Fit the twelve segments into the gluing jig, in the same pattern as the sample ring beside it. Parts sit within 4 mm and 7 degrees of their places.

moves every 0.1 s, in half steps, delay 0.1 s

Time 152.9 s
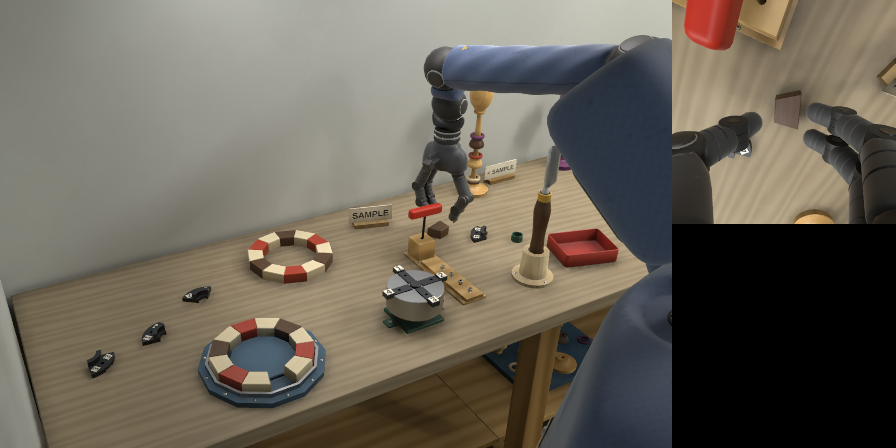C528 R567703632501600499429501570044t500466676i515532678m485532678e632590548

hold
hold
hold
R497510501502496501500
R497524503502494501500
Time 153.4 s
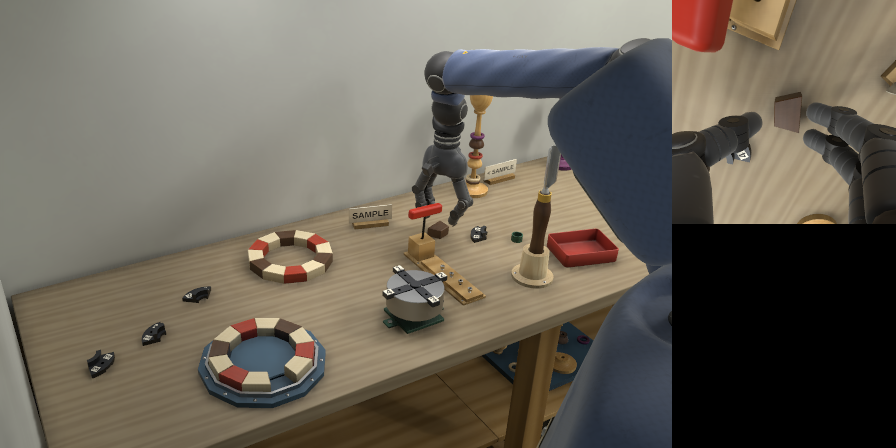C528 R566704632500600500429500570044t500466676i515532678m485532678e633591548

R497532501500494500500t500503500i500498500m500498500
R498528499i500497500m500497500
R501518498t500511500i500489500m500489500
R502508496t500502500i500498500m500498500
R502500496t500502500i500498500m500498500
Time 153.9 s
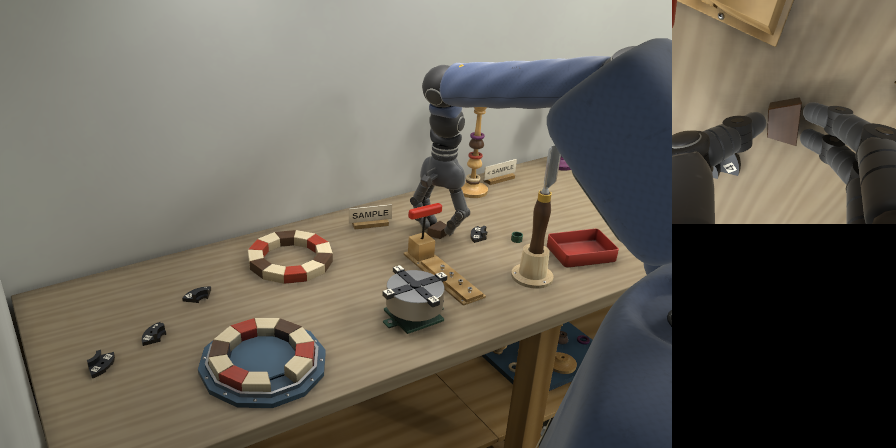C528 R566712633500600500426500567031t500473677i515526678m485526678e631594549

Rt500501500i500499500m500499500
Rt500505499i500496499m500496499
R499496497t500508498i500494499m500494499
Rt500508498i500494499m500494499
hold
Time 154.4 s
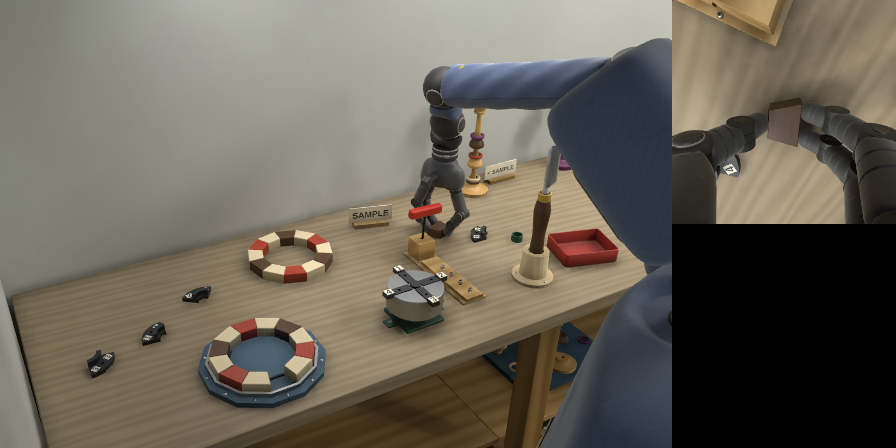C528 R566712633500600500426500567029t500474676i515526678m485525678e631594549

R502494496
R502478496t500507498i500494498m500494498
R499460497502496501500
R493440495502486501500
R487430490500476500500e482468497
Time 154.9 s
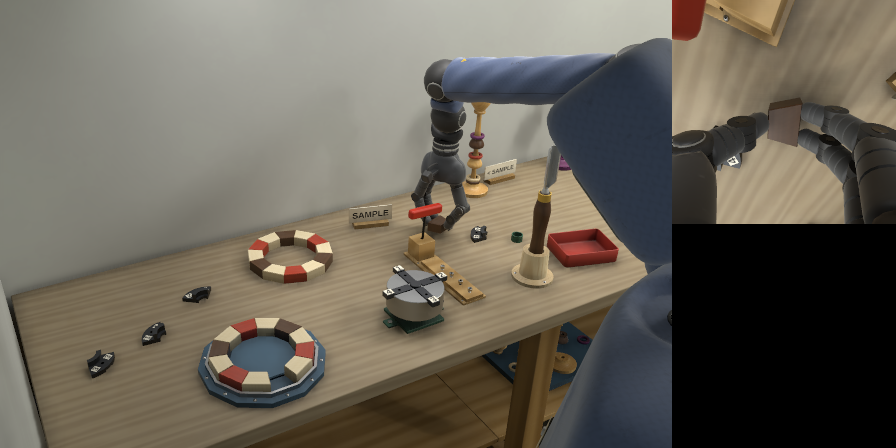C528 R566705633500600501423499564029t500474676i515525678m485525678e633592548

R468420484498468499500
R453420478498464499500
R440428472500462500500
R432438466501462498500
R424448463501462498500e442466497
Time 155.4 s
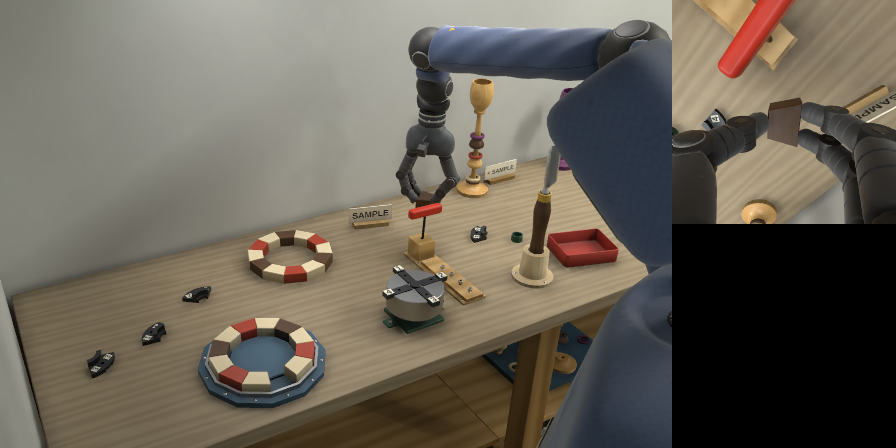C528 R554688628499600500408499539029t500474676i515525678m485525678e628583547

R419456461500462500500
R418462458500462500500
R418468458500464500500
R417472456498464499500e437482495
R417476451497462501500e437482495
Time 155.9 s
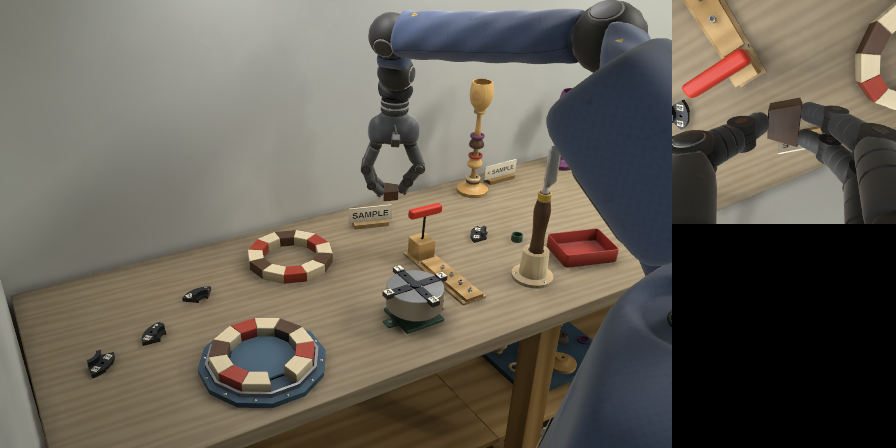C528 R530678617500600500400500502029t500474676i515525678m485525678e612573546

R418478447499462502500e441482494
R419482446500462500500e442486493
R422484443500462500500e442488493
R424488439500462500500e447490492
R427490436499462502500e454488491
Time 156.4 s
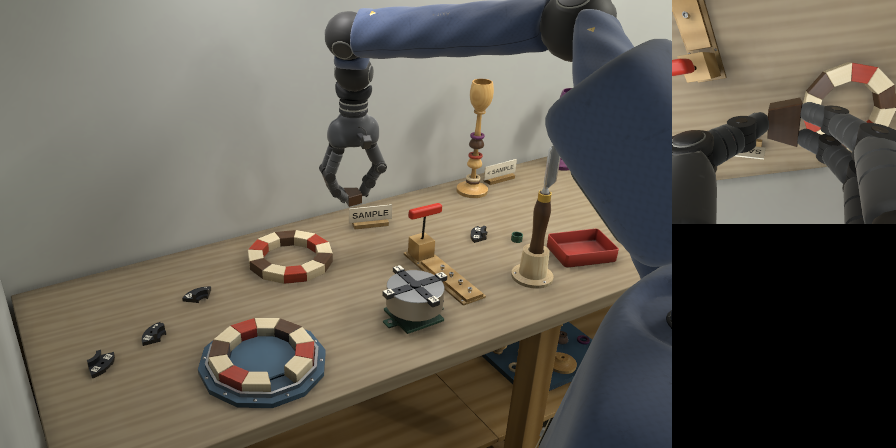C528 R508674603500600500406500467029t500474676i515525678m485525678e599567543

R430492431499464502500
R436492427500464500500
R440494422500462500500
R446496418499462502500e469490491
R452496414499462502500e472486490
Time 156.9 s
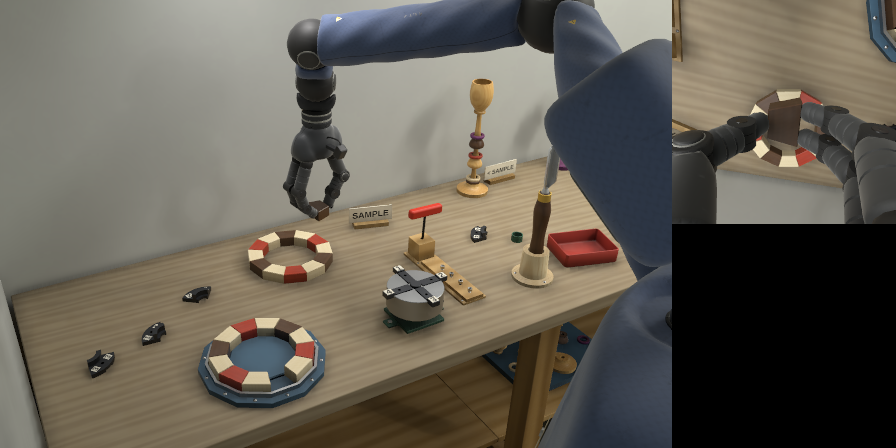C528 R491673584500600500423500436029t500474676i515525678m485525678e590562540

R458496410500462500500
R461498407500462500500
R469502406497464501500
R474502404497462501500e483490493
R480502404500462500500e484488491
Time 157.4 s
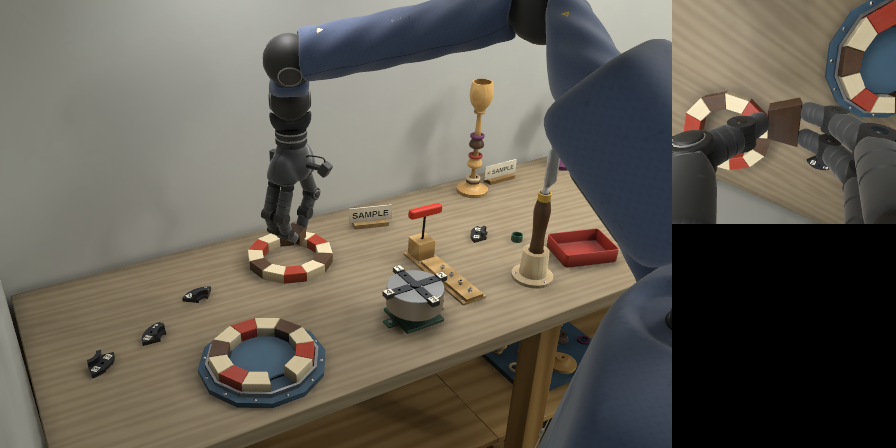C528 R481674562500600500447499415029t500474676i515525678m485525678e586559538

R484504402500462500500e486490492
R488508401497462501500e487494494
R492508403497462501500
R496512403498464499500
R499514402498464499500
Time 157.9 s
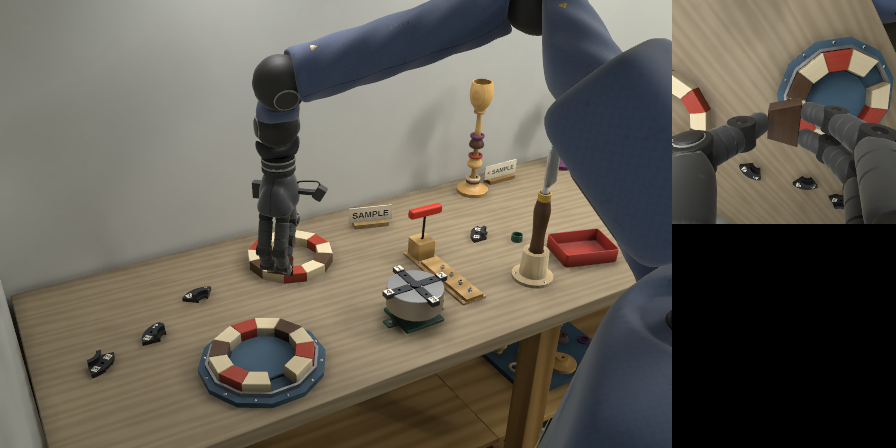C528 R477676537500600500480500402029t500474676i515525678m485525678e582555536

R501518402498462499500
R504522404498462499500e479498493
R503528406500462500500e475500493
R505532408499462502500e472506494
R504542415497464501500
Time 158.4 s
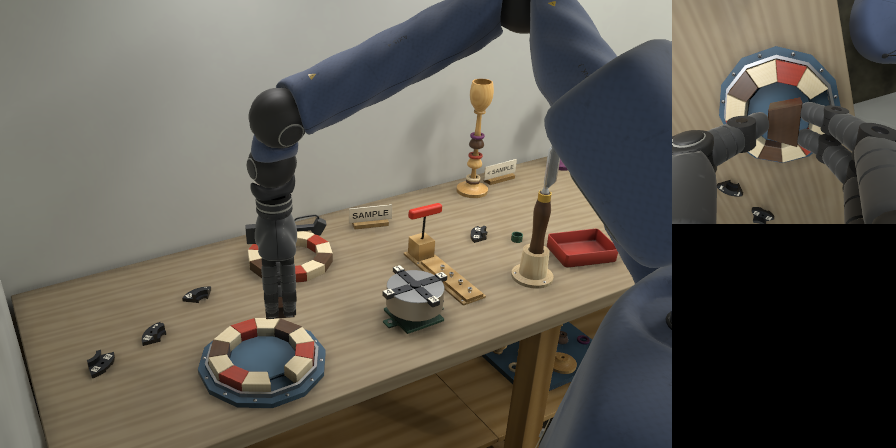C528 R477684509500600500519500402029t500474676i515525678m485525678e575554533

R505552422498464499500
R504556441498466499500
R502554460498472499500e473544512
R502544479499480502500e492560525
R502532490499486502500
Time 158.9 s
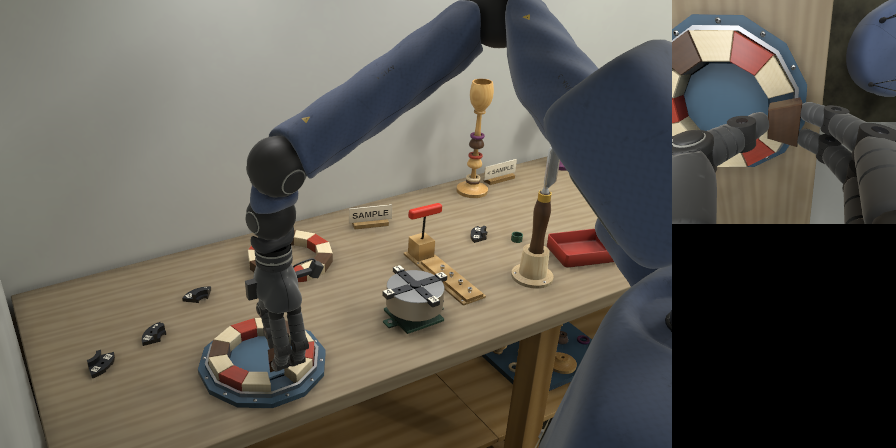C528 R478697496501600499544499410029t500474676i515525678m485525678e567559533

R502514496
hold
R500496496
hold
R501498498
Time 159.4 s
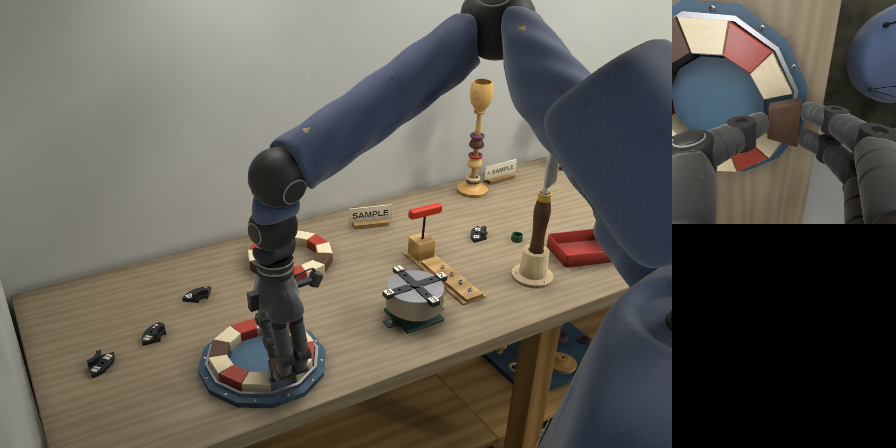C528 R478701495500600499547499412029t500474676i515525678m485525678e567565536

R501504498
R499510497502502501500
R499514497
R501516498
R498516504
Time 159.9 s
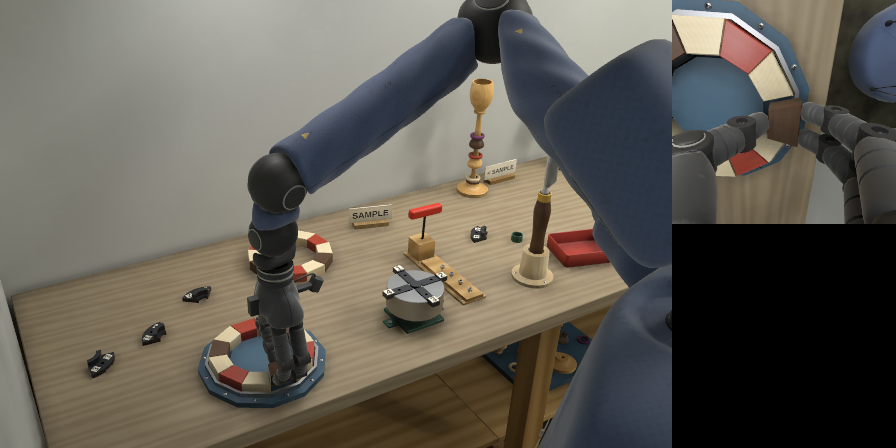C528 R478704495500600499547500412029t500474676i515525678m485525678e565567536

R495514507
R496512505
R498512499
R499510497
R502508496
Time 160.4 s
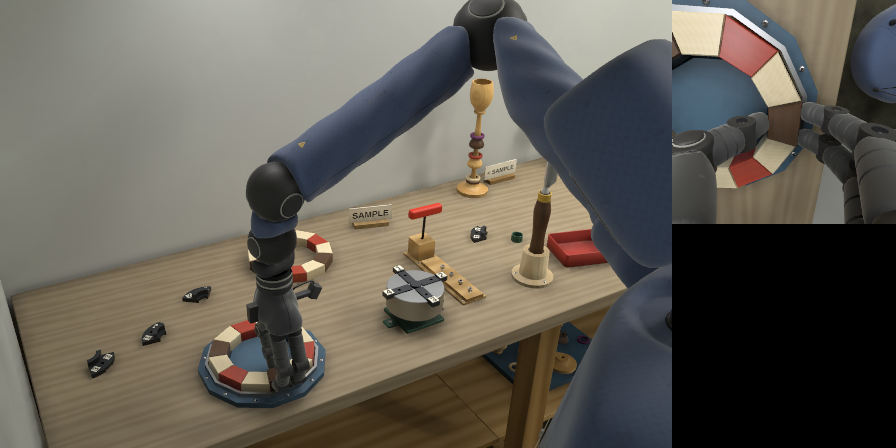C528 R477708497500600499547500412029t500474676i515525678m485525678e564570537

R501504498
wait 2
R501498498t500506498i500496499m500496499
Rt500502500i500499500m500499500
R499496497t500499500i500501500m500501500
R500492496t500498500i500502500m500502500
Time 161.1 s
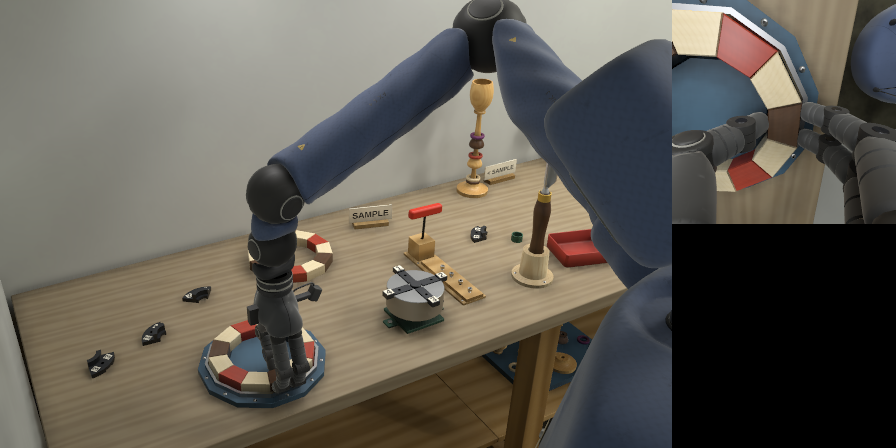C528 R477709497500600499547499412030t500473677i515525678m485525678e564570537

R502482496t500497500i500504500m500504500
R501470498t500496500i500504500m500504500
R501452498t500496500m500504500e508472491
R501438498i500502500
R499422497i500502500m500502500
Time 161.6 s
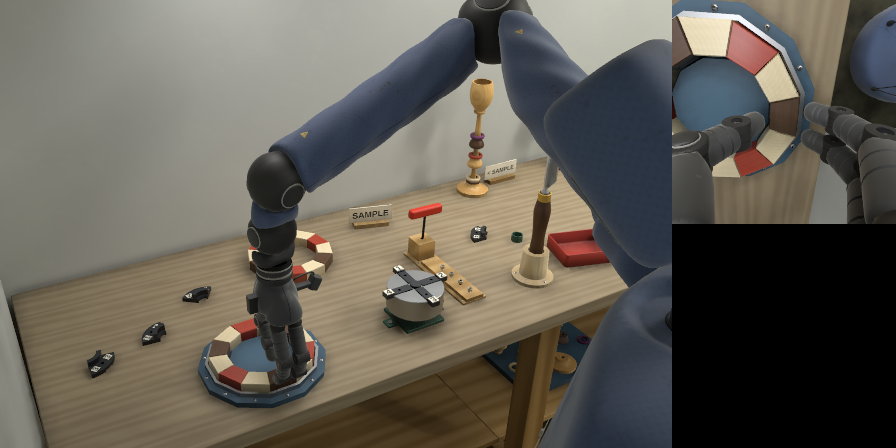C528 R477699497500600500547500412040t500468677i515530678m485530678e567564535

R500414500501500498500
R498408504e522452485
R498408506t500496500i500504500m500504500e524452484
R497412512t500488500i500512500m500512500e524458484
R493418521t500480500i500520500m500520500e523464486
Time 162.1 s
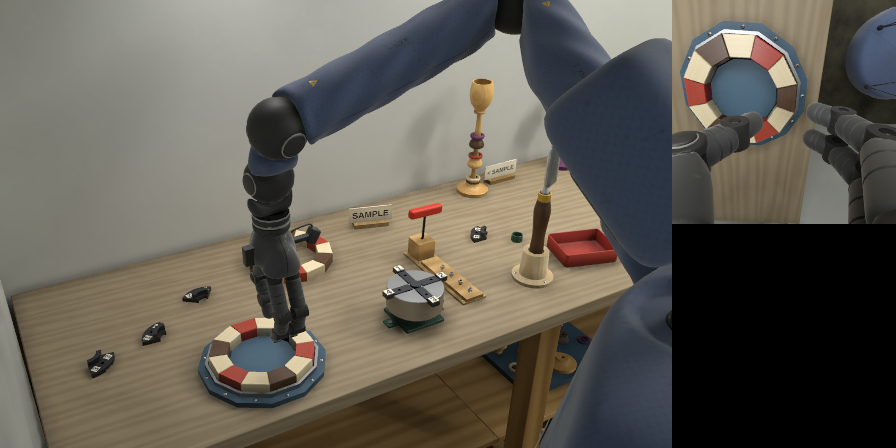C528 R477678498500600500547500412045t500466677i515533678m485533678e573554532

R489442536t500479500i500521500m500521500e514478493
R487470546e507494499
R489492541
R493498527
R497496512
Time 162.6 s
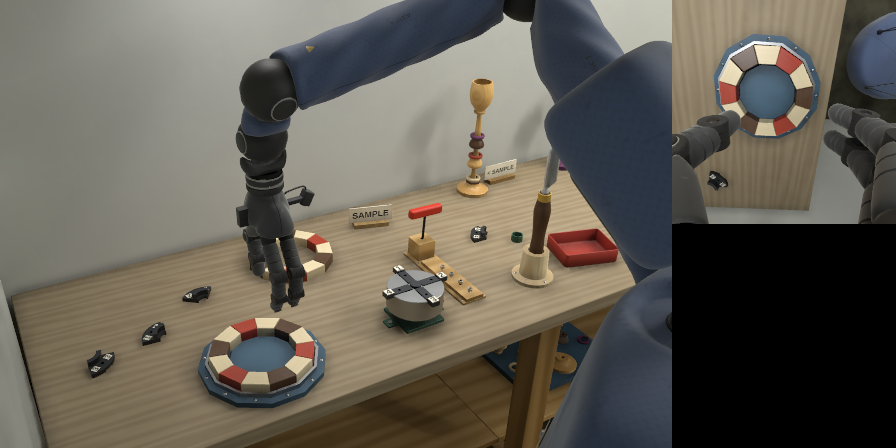C528 R474668509500600499547499412089t500443677i515555678m485555678e576548530

hold
hold
R500498496
hold
hold
hold
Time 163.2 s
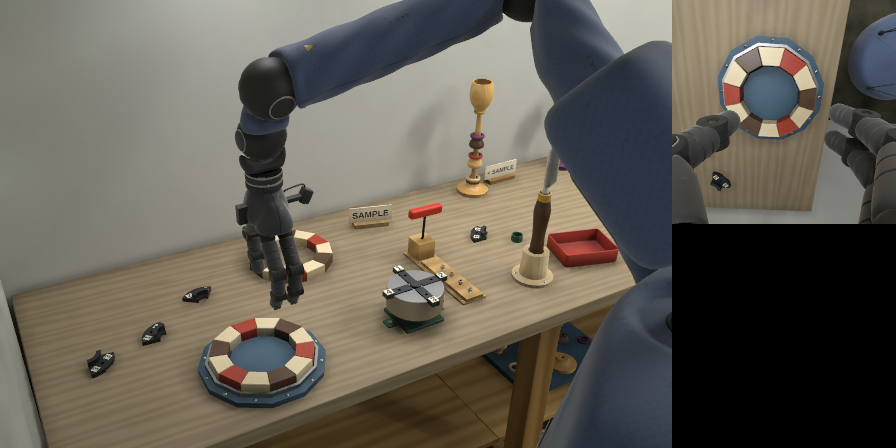C528 R474668510500600500547500412090t500443677i515555678m485555678e576549530

R500498496
hold
hold
R501498498
hold
hold
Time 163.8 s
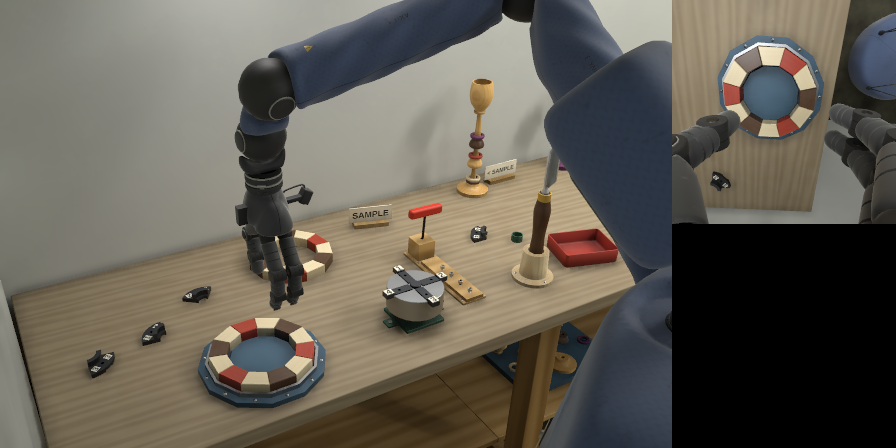C528 R474669510500600500547500412090t500443677i515555678m485555678e576549530

hold
hold
hold
hold
hold
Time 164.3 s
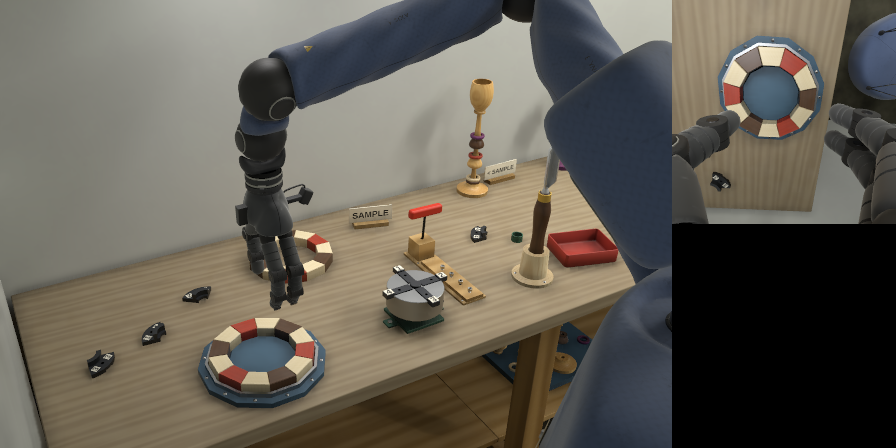C528 R474669510500600500547500412090t500443677i515555678m485555678e576549530

done
